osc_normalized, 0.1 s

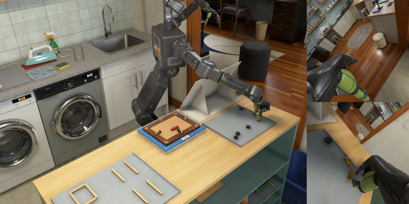R 368 -660 53, 6 -10 -99, 82 57 -1, 7, tips 15 31 124, 15 62 125, 6 43 74, -10 40 66, -21 39 60. L 508 338 331, 0 0 -100, -100 0 0, 96, tips 15 12 123, 21 -106 124, 4 -106 125, -13 -107 122, -28 -104 102. Base. Camera -577 -1968 1061, 20 84 -50, 96 -26 -6

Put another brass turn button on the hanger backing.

[-0.004, 0.004, -0.021, 0.000, 0.000, 0.000, 0.86, 0.000, 0.000, 0.000, 0.000, 0.000, 0.000, 0.000, 0.000, 0.000, 0.000, 0.000, 0.000, 0.000, 0.000, 0.000, 0.002, 0.001, -0.001, 0.000, 0.000, 0.000, -1.00, 0.000, 0.000, 0.000, 0.000, 0.000, 0.000, 0.000, 0.000, 0.000, 0.000, 0.000, 0.000, 0.000, 0.000, 0.000, 0.000, 0.000, 0.000]
